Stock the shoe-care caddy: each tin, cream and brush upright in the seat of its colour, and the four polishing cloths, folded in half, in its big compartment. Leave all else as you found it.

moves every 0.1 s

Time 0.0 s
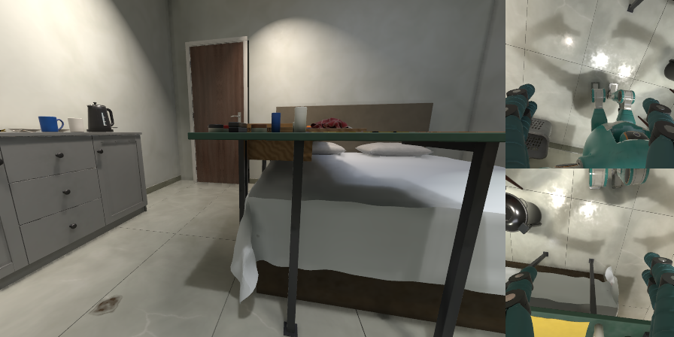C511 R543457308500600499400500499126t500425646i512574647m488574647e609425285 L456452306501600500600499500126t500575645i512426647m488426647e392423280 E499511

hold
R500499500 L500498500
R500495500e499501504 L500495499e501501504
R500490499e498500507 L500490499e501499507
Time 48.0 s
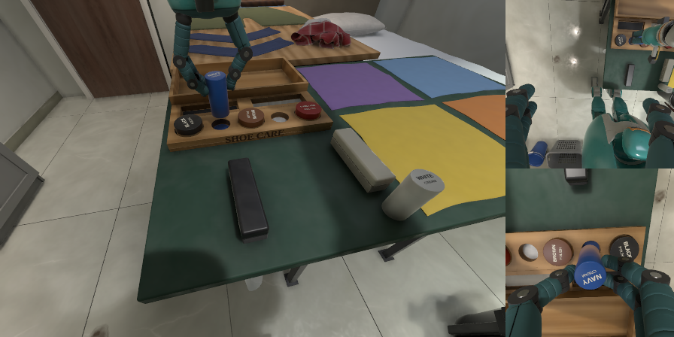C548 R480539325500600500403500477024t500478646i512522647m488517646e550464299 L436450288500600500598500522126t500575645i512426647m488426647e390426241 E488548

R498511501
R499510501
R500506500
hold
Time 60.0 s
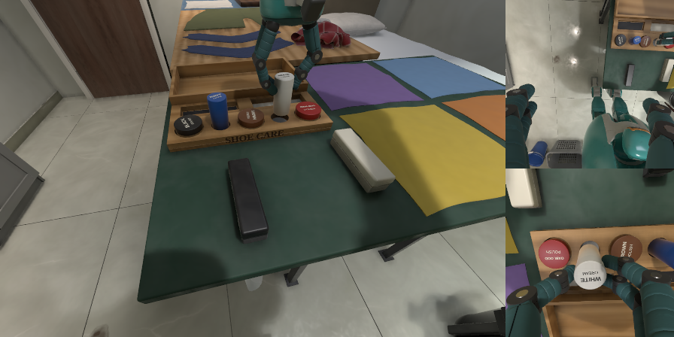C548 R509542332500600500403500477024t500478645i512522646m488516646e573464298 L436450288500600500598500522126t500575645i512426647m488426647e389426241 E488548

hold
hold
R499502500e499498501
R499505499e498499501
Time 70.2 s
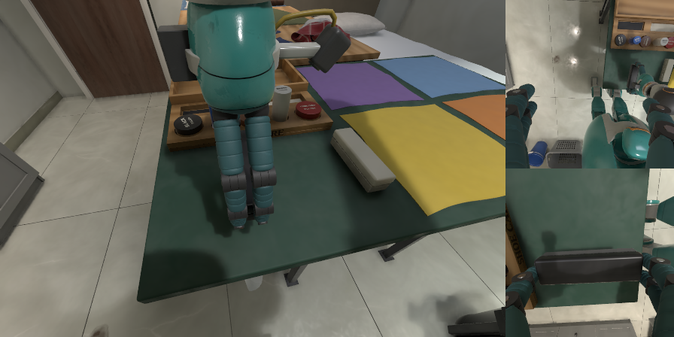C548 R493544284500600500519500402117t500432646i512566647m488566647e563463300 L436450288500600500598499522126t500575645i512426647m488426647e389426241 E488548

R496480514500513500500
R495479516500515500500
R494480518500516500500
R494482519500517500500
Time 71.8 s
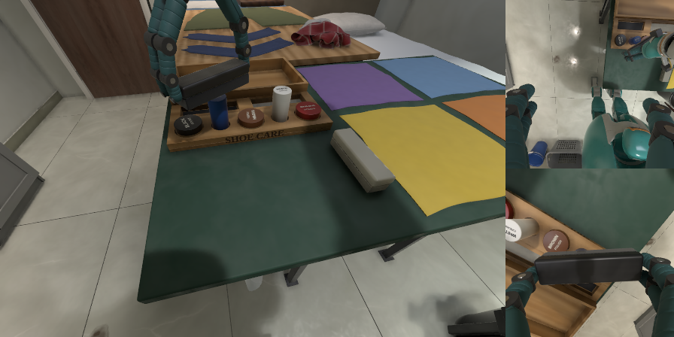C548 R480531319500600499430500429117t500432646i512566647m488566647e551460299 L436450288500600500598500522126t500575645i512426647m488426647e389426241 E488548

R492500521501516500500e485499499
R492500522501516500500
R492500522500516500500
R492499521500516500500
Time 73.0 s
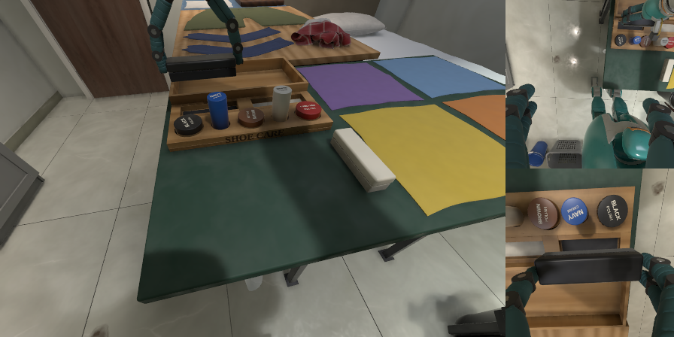C548 R472534340500600500403500477117t500432646i512566647m488566647e530466294 L436450288500600500598500522126t500575645i512426647m488426647e389426241 E488548

R499520500
R500520500
R500520500
R500520500
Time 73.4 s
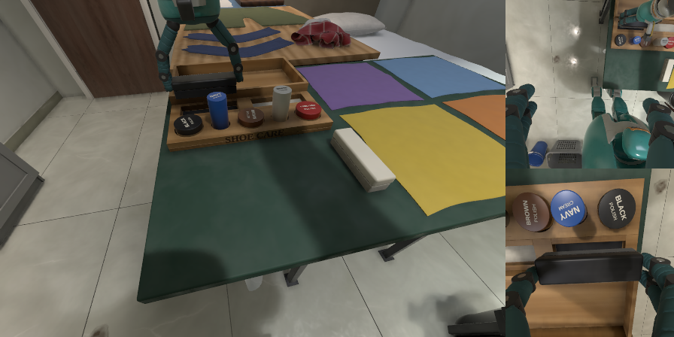C548 R472544340500600500403500477117t500432646i512566647m488566647e528471293 L436450288500600500598500522126t500575645i512426647m488426647e389426241 E488548

R500517501
R500513500
hold
R500502500
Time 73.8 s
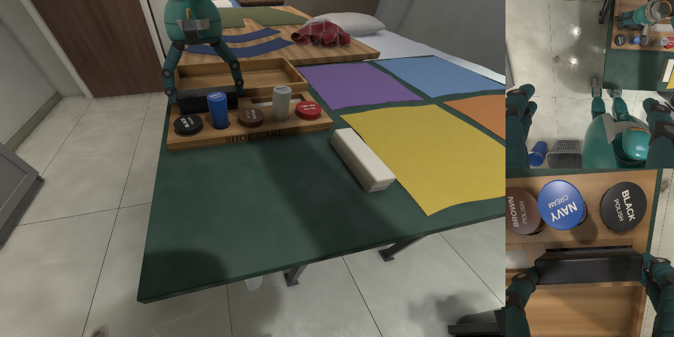C548 R472549340500600500403500477117t500432646i512566647m488566647e527475292 L436450288500600500598500522126t500575645i512426647m488426647e389426241 E488548

hold
hold
R500502500
R500504500
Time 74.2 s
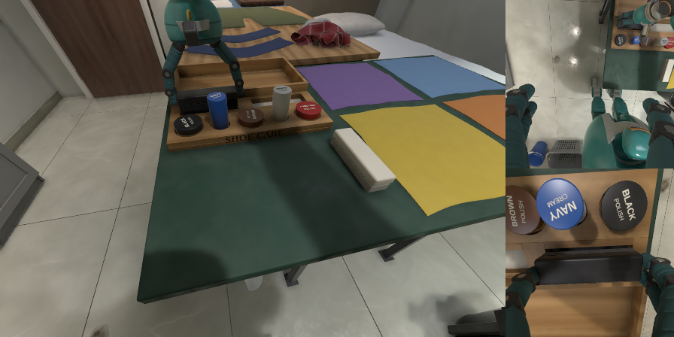C548 R472550341500600500403500477117t500432646i512566647m488566647e526475292 L436450288500600500598500522126t500575645i512426647m488426647e389426241 E488548

R500505500
R500505500
R500505500
R500505500499500500500
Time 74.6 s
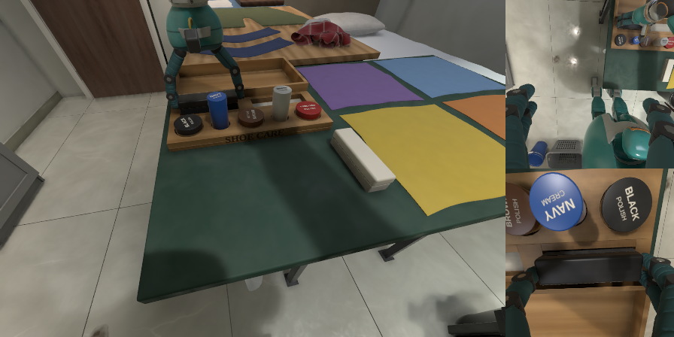C548 R472552341500600500403500477117t500432646i512566647m488566647e526477291 L436450288500600500598500522126t500575645i512426647m488426647e389426241 E488548

R500505500
R500505500
R500503500
hold
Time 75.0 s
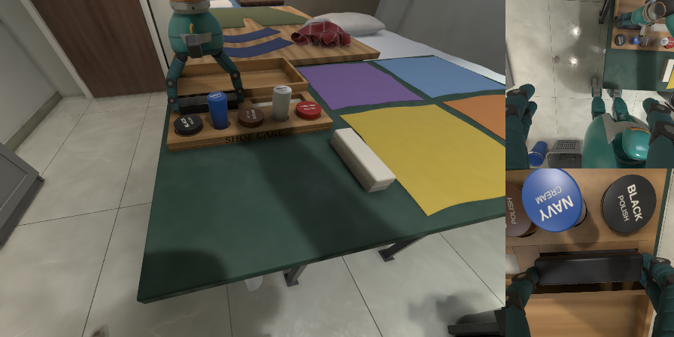C548 R472554341500600500403500477118t500431646i512566647m488566647e524478290 L436450288500600500598500522126t500575645i512426647m488426647e389426241 E488548

R500500500
hold
Rt500511503i500491502m500492502
Rt500504501i500497501m500497501
Rt500499500i500501500m500501500
Rt500498500i500502500m500502500
Rt500497500i500503500m500503500
Rt500496500i500504500m500504500
Rt500496500i500506500m500505500
Ri500504500
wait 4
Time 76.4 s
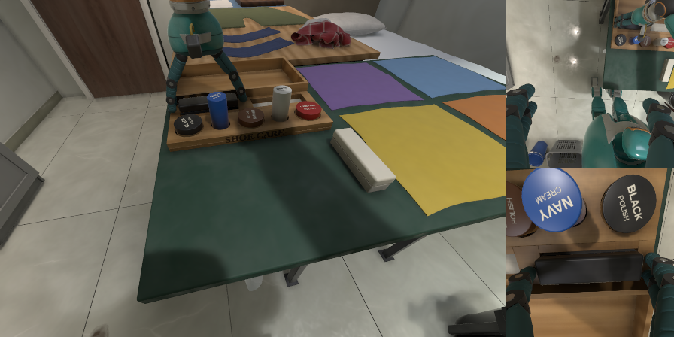C548 R472554341500600500403500477126t500425645i512574646m488574647e524478290 L436450288500600500598500522126t500575645i512426647m488426647e389426241 E488548

R500495500
R500489500
R500484500e507487505
R500483500e507486505
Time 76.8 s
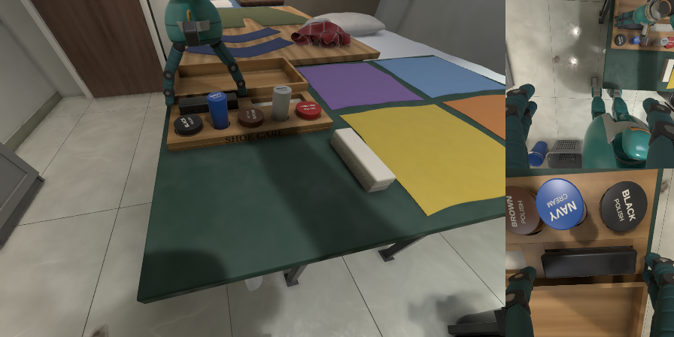C548 R472550340500600500403500477126t500425645i512574646m488574647e526475292 L436450288500600500598500522126t500575645i512426647m488426647e389426241 E488548

R500480500e506486504
R500477500e507486504
R501470500e508482504
R503468498500499500500e511481505
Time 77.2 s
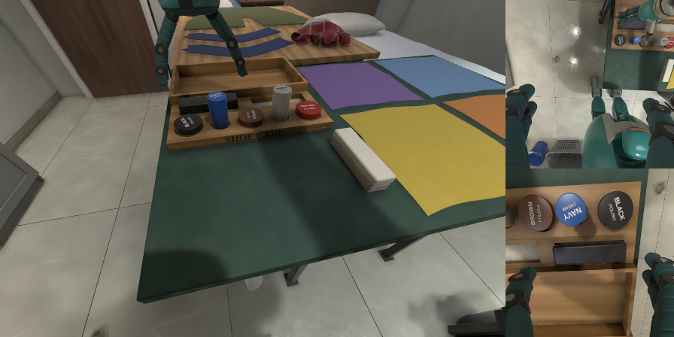C548 R472538341500600500403500477126t500425645i512574646m488574647e529469294 L436450288500600500598500522126t500575645i512426647m488426647e389426241 E488548

R508473495500494500500e520481507
R515486491500489500500
R521495489500486500500
R523497488500485500500
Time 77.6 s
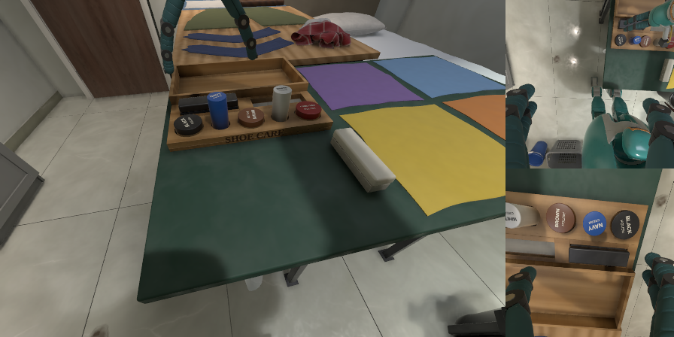C548 R479532337500600500408500462126t500425645i512574646m488574647e540462298 L436450288500600500598499522126t500575645i512426647m488426647e389426241 E488548

R524499487499484500500
R524500486499483500500
R524500486500483500500
R524500487500484500500
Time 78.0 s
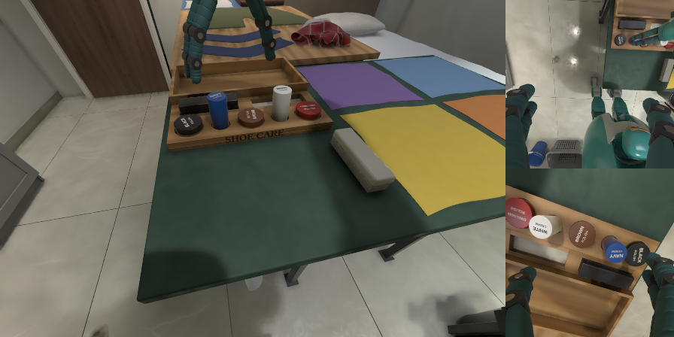C548 R489532331500600500420500440126t500425645i512574646m488574647e555461300 L436450288501600500598499522126t500575645i512426647m488426647e389426241 E488548

R524500487500484500500
R524501487500484500500
R524501487499484499500e526494497
R523500487499484499500
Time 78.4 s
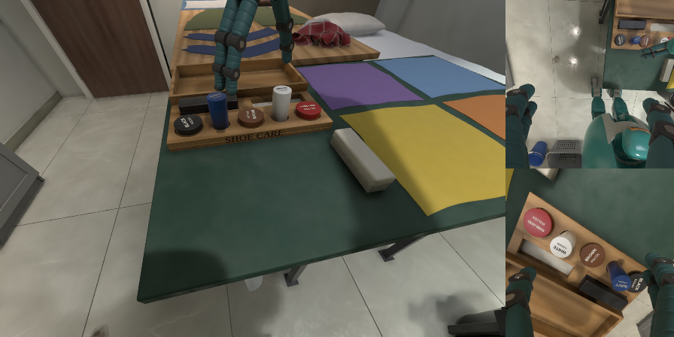C548 R500532325500600500436500423126t500425645i512574646m488574647e567459299 L436450288500600500598499522126t500575645i512426647m488426647e389426241 E488548

R523499487500484500500
R524501486500484500500
R524500487500484500500
R524500487500484500500
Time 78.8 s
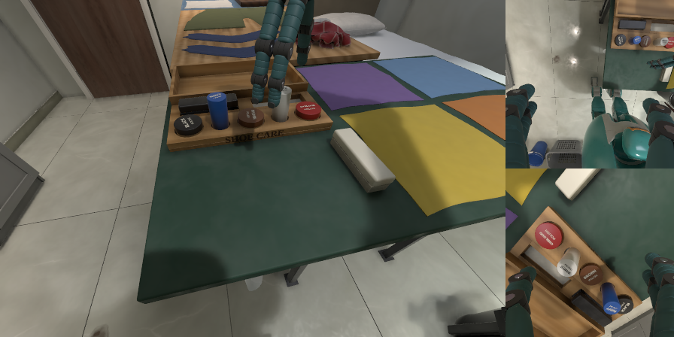C548 R510532320500600500457500410126t500425645i512574646m488574647e578458297 L436450288500600500598499522126t500575645i512426647m488426647e389426241 E488548

R524500487500484499500
R523500486499484499500
R523500486499484500500
R524500487500484500500
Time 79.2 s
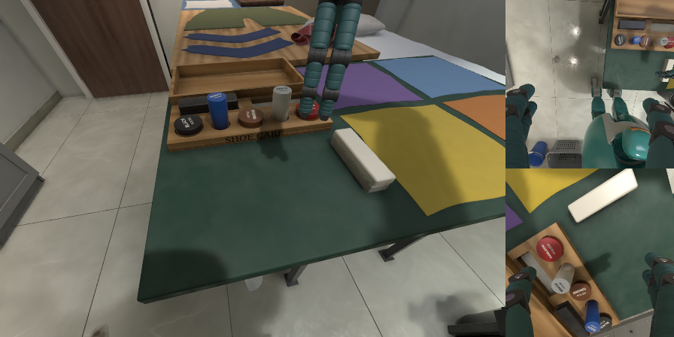C548 R520532314500600500480500402126t500425645i512574646m488574647e589457294 L436450288501600500598499522126t500575645i512426647m488426647e389426241 E488548

R524501487500484500500
R524501486500484499500e522494489
R524504485500484499500e521494488
R524506485500484500500
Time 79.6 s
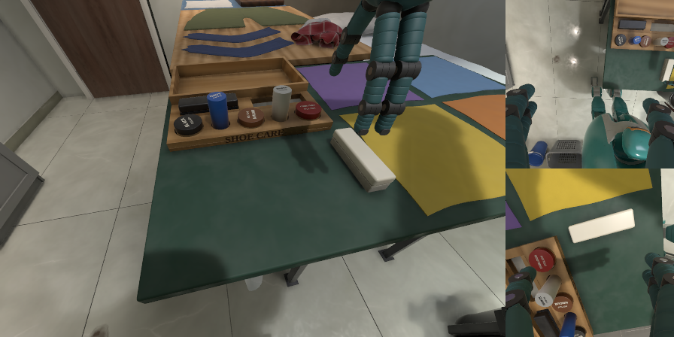C548 R530533308500600501504501400126t500425645i512574646m488574647e599455289 L436450288500600500598499522126t500575645i512426647m488426647e389426241 E488548

R523507486499485500500
R520509487499487500500
R513511491500491500500
R508514494500494499500
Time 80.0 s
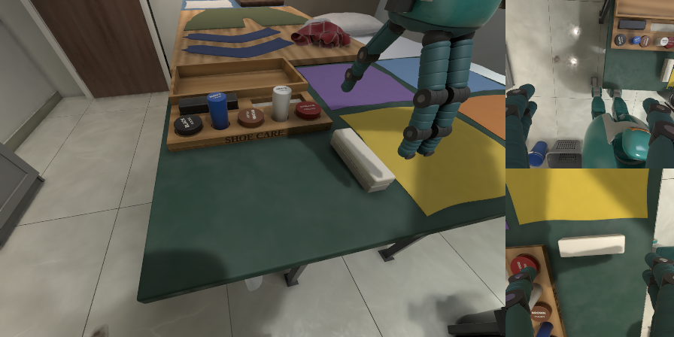C548 R542536307500600500519500402126t500425645i512574646m488574647e610454287 L440448294500600500598499520126t500575645i512426647m488426647e392424248 E488548

R504517497
R502520499500499500500
R500517500
R500513500
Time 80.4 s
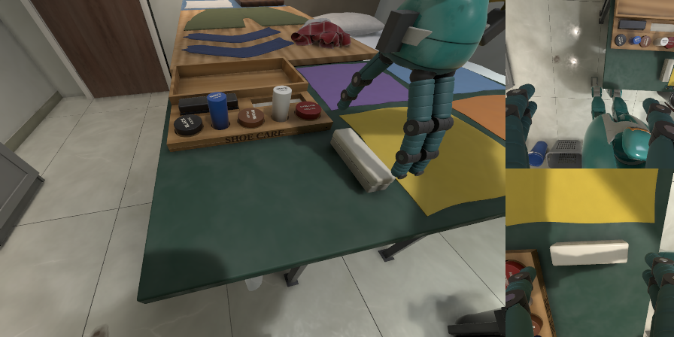C548 R539544302500600500523500403126t500425645i512574646m488574647e606459284 L436450288500600500598500522126t500575645i512426647m488426647e389426241 E488548

hold
R500502500
hold
hold
R501505500
